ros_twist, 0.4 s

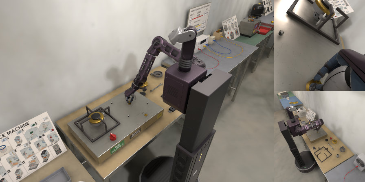R 423 46 110, -1 0 -100, 39 92 0, 0, tips 14 31 104, 14 48 104, 5 38 53, -8 35 47, -18 35 43. Base. Camera -375 757 1030, 56 -56 -61, -70 -71 0

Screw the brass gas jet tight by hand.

twist: {linear: {x: 0.000, y: 0.001, z: 0.000}, angular: {x: 0.01, y: 0.00, z: -1.14}}
gripper: {position: 0.000}
thumb: {thumb_x: 0.000, thumb_y: 0.000, thumb_z: 0.000}
index: {index_x: -0.001, index_y: -0.002, index_z: 0.000}
middle: {middle_x: 0.000, middle_y: 0.000, middle_z: 0.000}
ring: {ring_x: -0.002, ring_y: 0.004, ring_z: -0.001}
little: {little_x: 0.000, little_y: 0.000, little_z: 0.000}
cmd_vel: {linear: {x: 0.000, y: 0.000}, angular: {z: 0.000}}
